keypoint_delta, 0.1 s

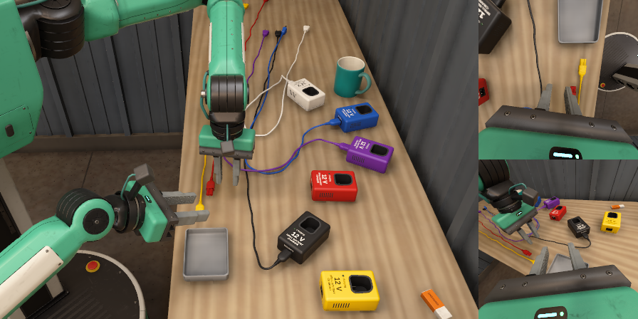R -82 644 574, 75 45 48, 53 1 -85, 40. L -27 723 728, -1 99 -11, -99 0 15, 26. Camera 795, 0 68 74, 100 0 0

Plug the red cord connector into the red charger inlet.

R500500500 L467517504502502516503502524
